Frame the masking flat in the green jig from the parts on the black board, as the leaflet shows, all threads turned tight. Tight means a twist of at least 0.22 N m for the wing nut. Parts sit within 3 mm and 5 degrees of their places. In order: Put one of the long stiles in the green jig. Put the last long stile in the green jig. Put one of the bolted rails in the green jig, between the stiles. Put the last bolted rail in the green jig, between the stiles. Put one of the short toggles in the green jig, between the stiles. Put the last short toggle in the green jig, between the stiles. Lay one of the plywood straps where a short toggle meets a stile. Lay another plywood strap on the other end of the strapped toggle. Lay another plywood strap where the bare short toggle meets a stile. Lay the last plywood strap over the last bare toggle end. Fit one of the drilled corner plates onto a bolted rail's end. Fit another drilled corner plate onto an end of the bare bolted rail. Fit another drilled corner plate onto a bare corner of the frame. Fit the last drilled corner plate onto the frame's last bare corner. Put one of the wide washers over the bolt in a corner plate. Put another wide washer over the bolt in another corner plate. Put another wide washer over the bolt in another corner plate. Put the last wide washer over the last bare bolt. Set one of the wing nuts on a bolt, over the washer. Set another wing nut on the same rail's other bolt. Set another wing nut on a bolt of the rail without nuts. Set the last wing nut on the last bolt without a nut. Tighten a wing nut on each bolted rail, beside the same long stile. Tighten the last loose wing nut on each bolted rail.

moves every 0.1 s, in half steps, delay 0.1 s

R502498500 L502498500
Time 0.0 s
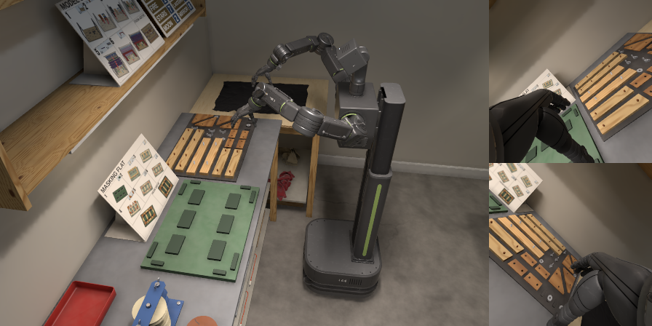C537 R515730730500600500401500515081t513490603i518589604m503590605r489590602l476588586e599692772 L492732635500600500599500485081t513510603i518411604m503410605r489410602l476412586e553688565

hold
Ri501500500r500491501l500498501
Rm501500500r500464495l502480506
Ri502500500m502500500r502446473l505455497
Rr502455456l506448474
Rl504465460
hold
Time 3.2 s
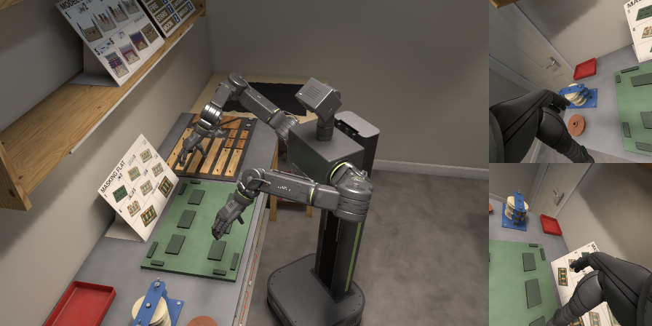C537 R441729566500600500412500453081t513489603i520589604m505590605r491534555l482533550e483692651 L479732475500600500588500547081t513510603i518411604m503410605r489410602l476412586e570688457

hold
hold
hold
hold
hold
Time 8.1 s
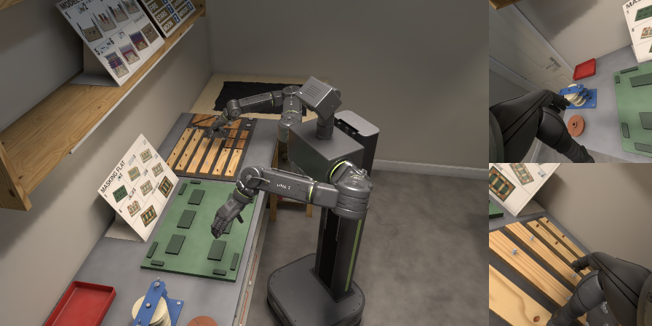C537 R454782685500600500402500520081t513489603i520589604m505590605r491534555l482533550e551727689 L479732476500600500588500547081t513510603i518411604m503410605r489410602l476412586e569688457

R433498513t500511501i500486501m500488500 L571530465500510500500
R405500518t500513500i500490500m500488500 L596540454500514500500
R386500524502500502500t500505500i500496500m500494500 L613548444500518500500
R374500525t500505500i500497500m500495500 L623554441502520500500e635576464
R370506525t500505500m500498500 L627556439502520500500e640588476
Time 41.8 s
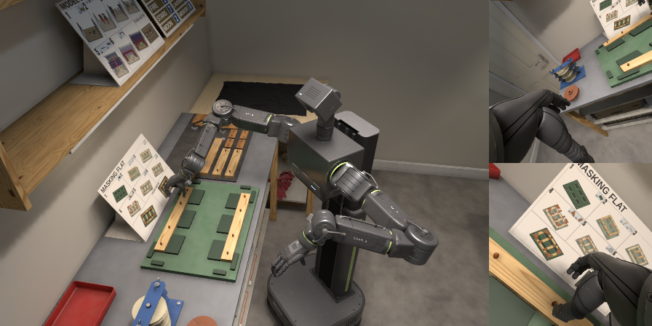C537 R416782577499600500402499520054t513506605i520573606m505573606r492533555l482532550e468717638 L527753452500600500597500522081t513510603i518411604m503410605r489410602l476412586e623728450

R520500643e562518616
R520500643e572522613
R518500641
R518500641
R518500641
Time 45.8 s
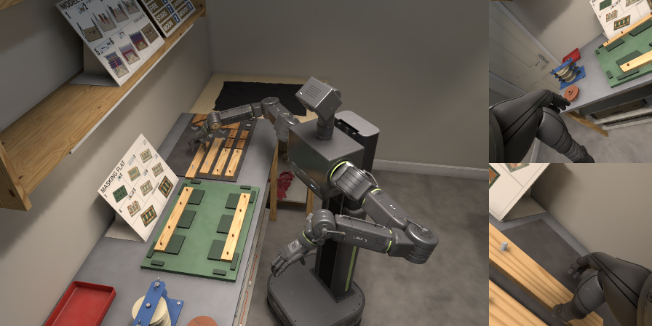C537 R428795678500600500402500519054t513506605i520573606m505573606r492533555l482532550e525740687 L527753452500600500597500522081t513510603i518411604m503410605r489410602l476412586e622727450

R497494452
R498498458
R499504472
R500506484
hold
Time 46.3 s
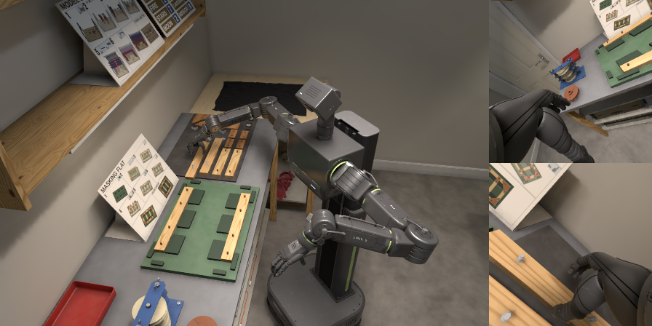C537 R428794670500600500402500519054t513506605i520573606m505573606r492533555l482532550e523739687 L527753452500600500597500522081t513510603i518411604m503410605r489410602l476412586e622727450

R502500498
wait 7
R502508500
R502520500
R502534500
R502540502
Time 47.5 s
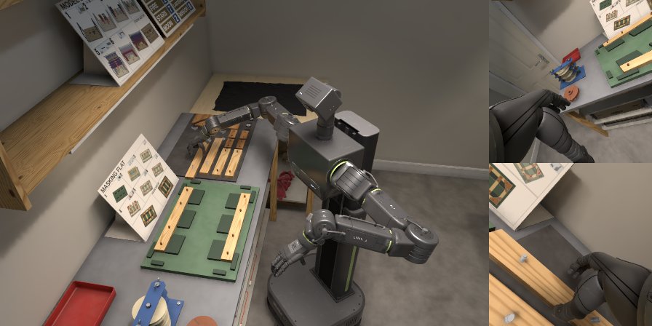C537 R428796670500600500402500519054t513506605i520573606m505573606r492533555l482532550e522739687 L527753452500600500597500522081t513510603i518411604m503410605r489410602l476412586e622727450

R500536502500502502500
R502530500
R502518500
R502508500500500500500
hold
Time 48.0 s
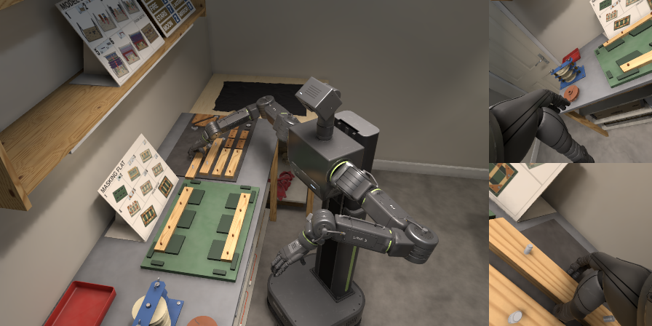C537 R427803670500600500402499519054t513506605i520573606m505573606r492533555l482532550e520738686 L527753452500600500597500522081t513510603i518411604m503410605r489410602l476412586e622727450

hold
hold
Rt500505500i500497500m501495500
hold
Ri500497500m500495500
Rt500504500i500496500m500494500
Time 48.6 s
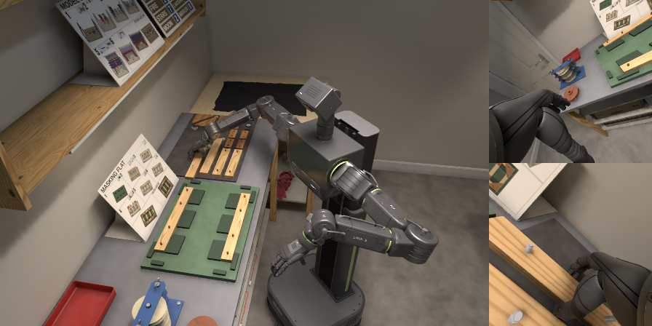C537 R427804670500600500402500519048t513509605i520571606m505569606r492533555l482532550e520738686 L527753452500600500597500522081t513510603i518411604m503410605r489410602l476412586e622727450

Rt500504500i500496500m500494500
Rt500499500i500496500m500494500
Ri500495500m500499500
Ri500495500m500500499
Ri500494500
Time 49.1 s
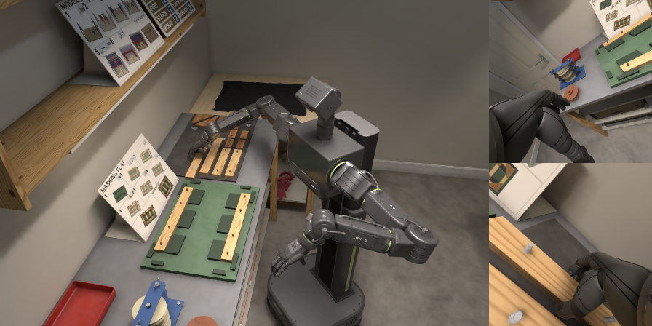C537 R427803670500600500402500519043t513509605i520565606m505565606r492533555l482532550e520738686 L527753452500600500597500522081t513510603i518411604m503410605r489410602l476412586e622727450

Rt500507499i500496499m500495498
Rt501521497i499491498m500489497r500501498l501501499
Rt502533491i499485496m499484495r500500497l501500498
Rt503536490i498483496m499484495
Rt503536489i498482495m499483494r500500498l501500498
Rr500500498l501500498
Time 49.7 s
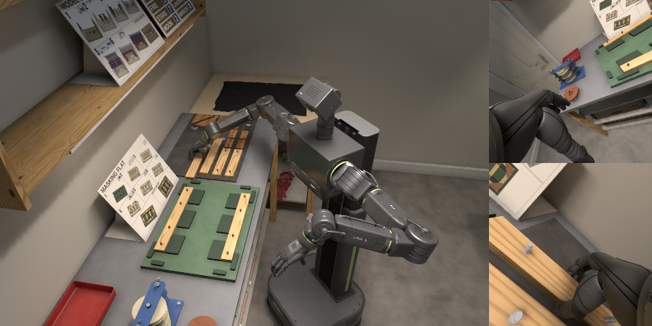C537 R427804670500600500402500519038t513512604i520562605m505562605r492533553l483532548e520738686 L527753452500600500597500522081t513510603i518411604m503410605r489410602l476412586e622727450

Rr500500498
Rr500500498l500500498
hold
Rr500500498l500500498
hold
Rr500501498l501499501
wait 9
R502478500
R502454500
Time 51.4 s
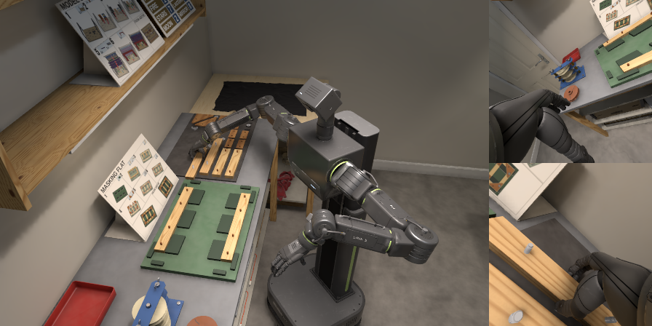C537 R427803670500600500402500519038t513512604i519562605m505562605r492534548l483532546e520738686 L527753452500600500597500522081t513510603i518411604m503410605r489410602l476412586e622727450

R504418498500498500500
R509394489500492500500
R522394460500472500500e525502506
R539412428500448500500e529508505
R550442400500430500500e529508505
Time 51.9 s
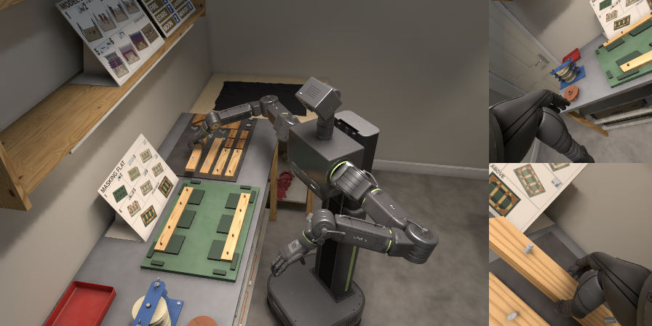C537 R429787666500600500401500511038t513512604i519562605m505562605r492534548l483532546e523738687 L527753453500600500597500522081t513510603i518411604m503410605r489410602l476412586e623727450

R557468388500420500500e522506504
R560486381500416500500e514504503
R562496379498414500500e502500500
R562498377498412500500e492498499
R562498377498412498500e478494496
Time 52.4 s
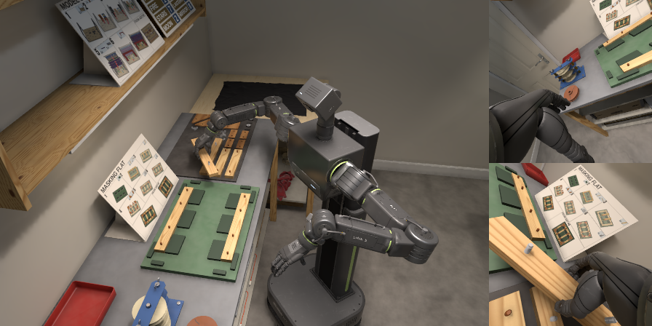C537 R440782644499600501410500457038t513512604i519562605m505562605r492534548l483532546e527739688 L527753452500600500597500522081t513510603i518411604m503410605r489410602l476412586e622727450

R562498377498412498500e467490495
R562498379498414498500e457488492
R562500379498414498500e444486487
R561506383498416498500
R552530400498428500500
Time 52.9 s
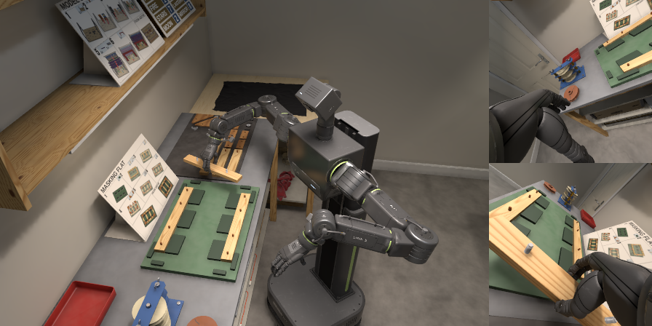C537 R452782619500600501450500413038t513512604i519562605m505562605r492534548l483532546e521737687 L527753452500600500597500522081t513510603i518411604m503410605r489410602l476412586e622727450

R542554421498444500500
R527562451498466500500
R516554476498482500500
R507534493
hold
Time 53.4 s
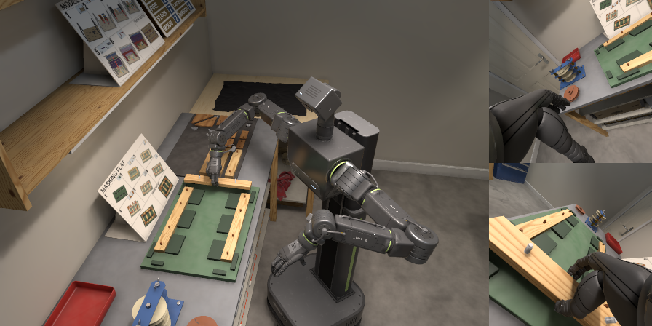C537 R458792606500600500479500402038t513512604i519562605m505562605r492534548l483532546e510733683 L527753452500600500597500522081t513510603i518411604m503410605r489410602l476412586e623727450

hold
hold
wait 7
R502502500502500500500
R502506500
R502510500502498500500
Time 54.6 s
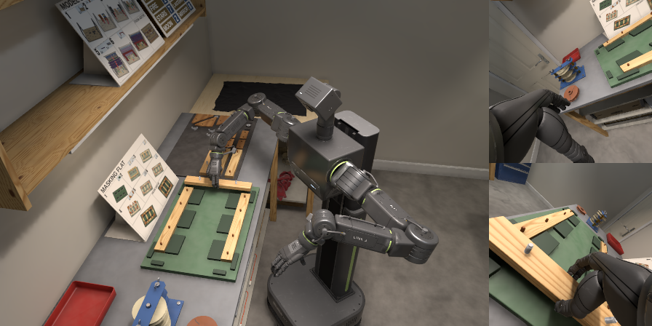C537 R458793606500600500480500402038t513512604i519562605m505562605r492534548l483532546e509733683 L527753452500600500597500522081t513510603i518411604m503410605r489410602l476412586e623727450

R500512500
R500512500
R502512500
R502512500
R502510498
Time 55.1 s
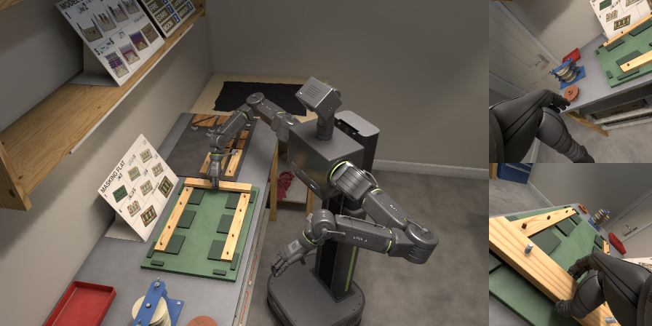C537 R458796606500600501481500402038t513512604i519562605m505562605r492534548l483532546e508732682 L527753452500600500597500522081t513510603i518411604m503410605r489410602l476412586e623727450

R502508498
R502510498
R502510500
R502512500
R502512500
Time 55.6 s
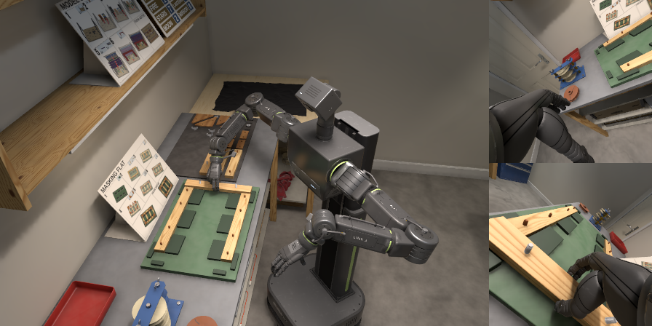C537 R458799606500600501481501402038t513512604i519562605m505562605r492534548l483532546e507732682 L527753452500600500597500522081t513510603i518411604m503410605r489410602l476412586e623727450

R502514500
R502514500
hold
hold
hold
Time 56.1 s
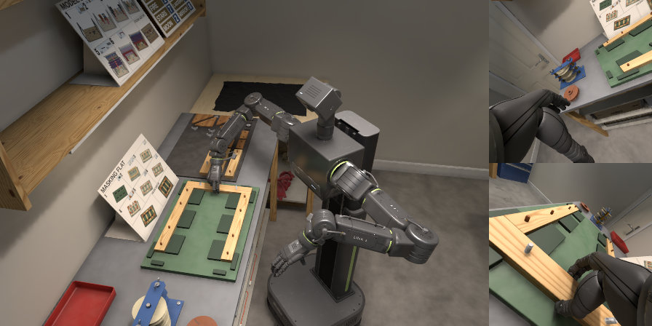C537 R458801605500600501481500402038t513512604i519562605m505562604r492534548l483532546e505732681 L527753452500600500597500522081t513510603i518411604m503410605r489410602l476412586e623727450

R500504502t502528493i499487497m500487496l499500500
Rt500510499i500495499m500496499l499500500
Rt500499500i500501500m500501500l501500500
Rt500499500l501500500
Rt500499500i500502500m500502500
Rt500499500i500502500m500502500
Rt500495499i500506500m500506500r500500501l500500501
Rt500494499i500510500m500508500r500500503l500501502
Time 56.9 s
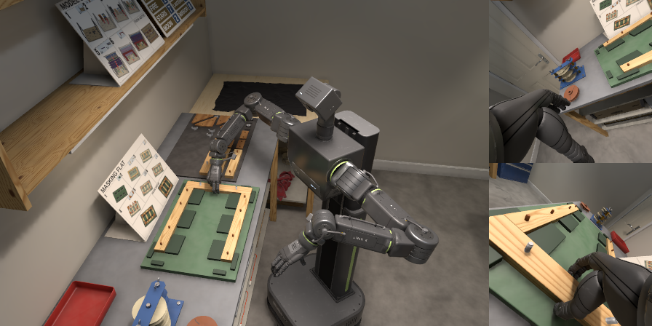C537 R458801605500600500481500402043t513508605i520564605m505565605r492534548l483532546e505732681 L527753452500600500597500522081t513510603i518411604m503410605r489410602l476412586e623727450

Rt500497500i500511500l500500502
Rt500500501i500510500r499501504
R502496500t500502501i500507500m500501501r500500504l500500501
R502482502r500499504l500500501
R502460502i500498500
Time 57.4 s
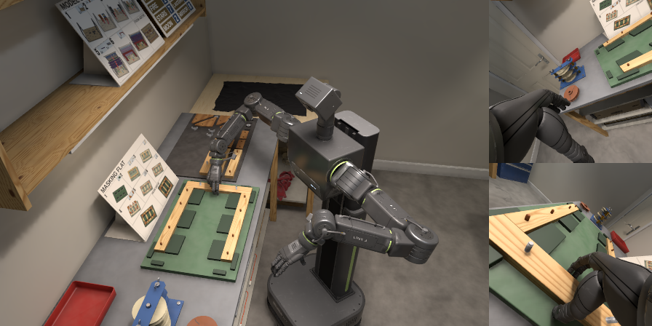C537 R458801606500600500481500402057t513505605i520576605m505572605r492535553l482532548e505732681 L527753452500600500597500522081t513510603i518411604m503410605r489410602l476412586e623727450

R501428506500504500500t500501500i500495500
R500404516500510500500i500495500l500501501
R494404545500528500500
R488422578500548500500
R482452602500564500500l500501501
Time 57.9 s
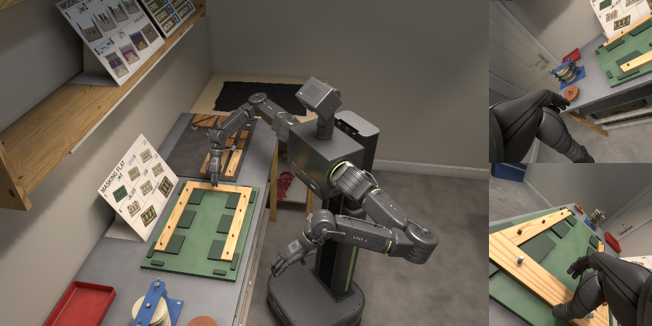C537 R458788608500600500475500403054t513506605i520573605m505572606r492533555l482532549e512733684 L527753452500600500597500522081t513510603i518411604m503410605r489410602l476412586e623727450

R482476616500572498500
R480492621500576498500
R480498621500576500500
R480500621500576500500
R480500621502576500500e563508506
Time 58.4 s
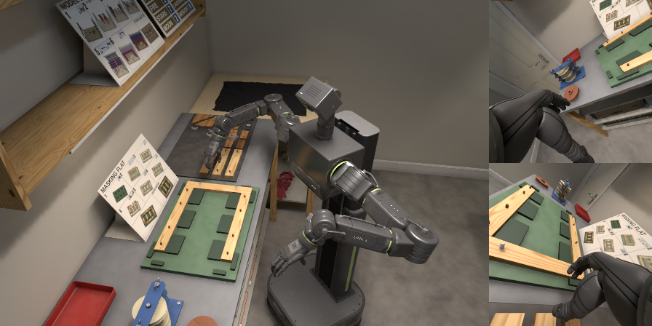C537 R454782630501600500433500426054t513506605i520573605m505572606r492533555l482533550e530737689 L527753452500600500597500522081t513510603i518411604m503410605r489410602l476412586e623727450

R480500623502576500500e553508503
R480500623502576502500e542508500
R480500623502576502500e532506499
R478500623502576502500e524504500
R478504621502576500500e510504499
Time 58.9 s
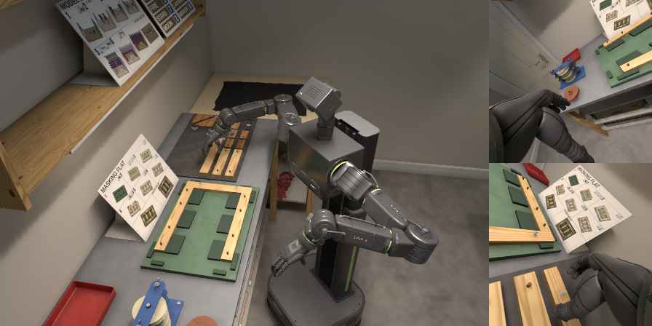C537 R450782654501600500405500470054t513506605i520573605m505572606r492533555l482533550e541738689 L527753452500600500597500522081t513510603i518411604m503410605r489410602l476412586e622727450

R480514617502574500500e504504500
R485540594502560500500e498510498
R491566567502542502500
R496570537502524502500
R498558516
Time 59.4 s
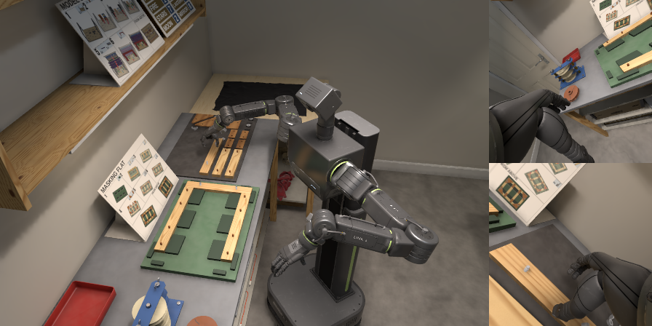C537 R446787675501600499401501515054t513506605i520573605m505572606r492533555l482533550e542740689 L527753452500600500597500522081t513510603i518411604m503410605r489410602l476412586e622727450

R501536506
hold
R502506500500500500500
hold
hold
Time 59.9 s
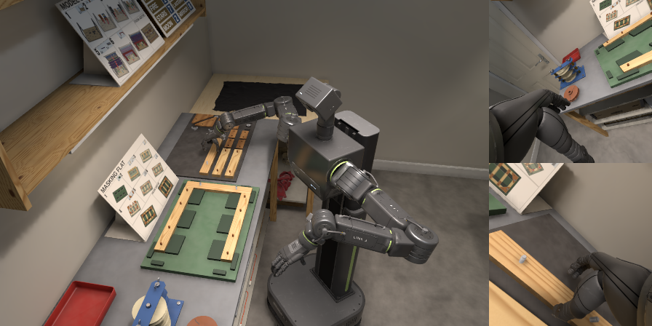C537 R445795677500600500402500520054t513506605i520573605m505572606r492533555l482533550e541740689 L527753452500600500597500522081t513510603i518411604m503410605r489410602l476412586e622727450

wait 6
R502510502
R502522502
R500534502
R500540500
R502536500
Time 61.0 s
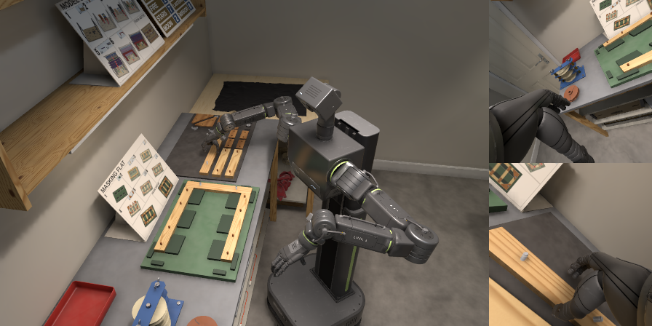C537 R445798677500600500402500520054t513506605i520573605m505572606r492533555l482533550e541741689 L527753452500600500597500522081t513510603i518411604m503410605r489410602l476412586e622727450

R502530500
R502518500
hold
hold
hold
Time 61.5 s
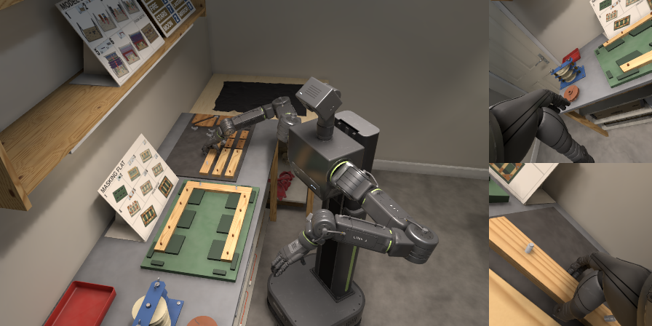C537 R445803677500600500402500520054t513506605i520573605m505572606r492533555l482533550e539741689 L527753452500600500597500522081t513510603i518411604m503410605r489410602l476412586e622727450

hold
Rt500504500i500495500m500495500
hold
Ri500495500m500495500
Rt500504500i500495500m500494500
Rt500504500i500495500m500494500
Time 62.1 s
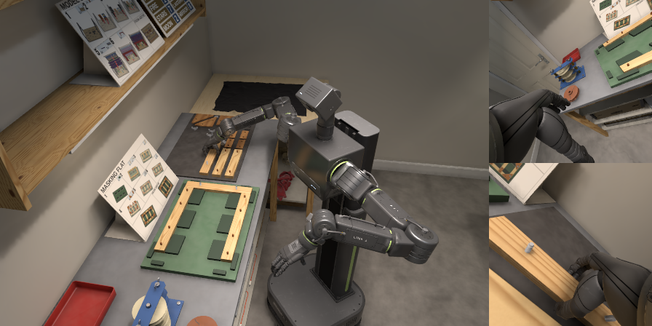C537 R445804678500600500402500520045t513510605i520568605m505567606r492533555l482533550e539741689 L527753452500600500597500522081t513510603i518411604m503410605r489410602l476412586e622727450

Rt500504500i500495500m500497500
Rt499500500i501500500
Rt500513498i500495499m500493498r500501499l501500499
Rt502526494i499488498m499487496r500500498l501500498
Rt503535489i498483496m499483493r500500497
Rm499483494l500500498
Rt503535489i498482496m500481494r500500498l500500498
Rr500500498
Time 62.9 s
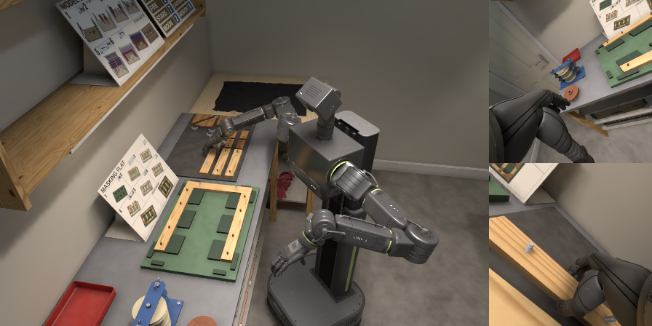C537 R445804678500600500402500520038t513513605i520564605m505564605r492533552l482533547e539741689 L527753452500600500597500522081t513510603i518411604m503410605r489410602l476412586e622727450

Rr500500498l500500498
hold
Rm499481493r500500498l500501498
hold
hold
Rr500501499l502498501
hold
Rl501498501
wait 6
R502486500e506504499
R502472500e508504499
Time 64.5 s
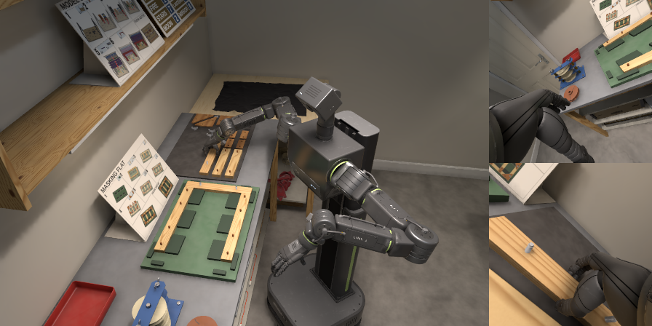C537 R445804678500600500402500520038t513513605i520564605m505564606r492534549l483532546e539741689 L527753452500600500597500522081t513510603i518411604m503410605r489410602l476412586e622727450

R502446500
R502426500
R502412500
R502410500
R502422500e504492502
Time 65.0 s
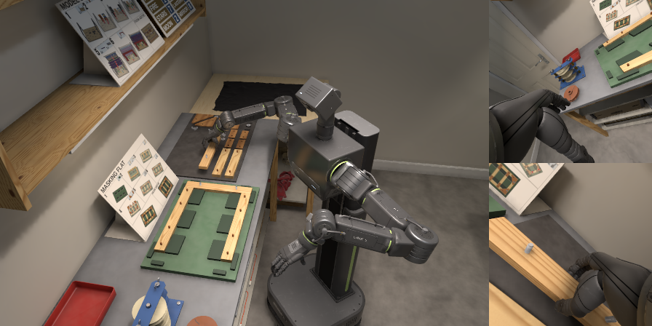C537 R445791678500600500402500520038t513513605i520564605m505564606r492534549l483532546e541740689 L527753452500600500597500522081t513510603i518411604m503410605r489410602l476412586e622727450

R502440500
R502464500
hold
hold
hold
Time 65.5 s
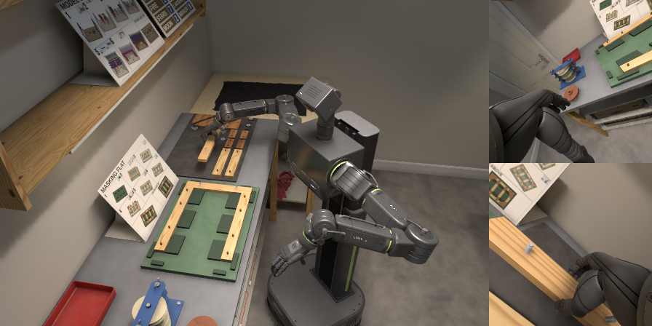C537 R445782678500600500402500520038t513513605i520564605m505564606r492534549l483532546e542739689 L527753452500600500597500522081t513510603i518411604m503410605r489410602l476412586e622727450

hold
R500492500 L502494500
R502480500e500482500 L502482500e500480500
R502462500e500464500 L502464500e500462500
R502444500e500448500 L502446500e500446500
R502434500e500442500 L502436500e500442500
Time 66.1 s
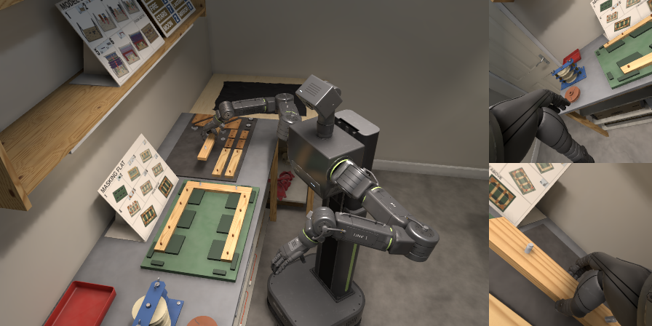C537 R445778678500600500402500520038t513513605i520564605m505564606r492534549l483532546e542736689 L527750452500600500597500522081t513510603i518411604m503410605r489410602l476412586e622725450

R502434500e500442500 L502436500e500442500
R502442500e500444500 L502446500e500444500
R502460500e500454500 L502462500e502456502
hold
hold
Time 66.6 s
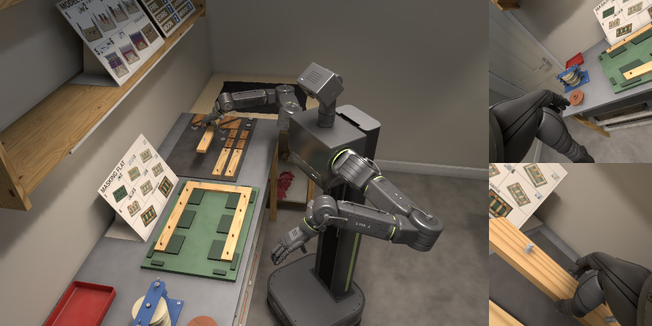C537 R445767678500600500402500520038t513513605i520564605m505564606r492534549l483532546e542725689 L527739452500600500597500522081t513510603i518411604m503410605r489410602l476412586e622714450

hold
hold
R500500480500494500500
R500502456500488500500
R498504420500480500500
R497506390500472500500e468498499
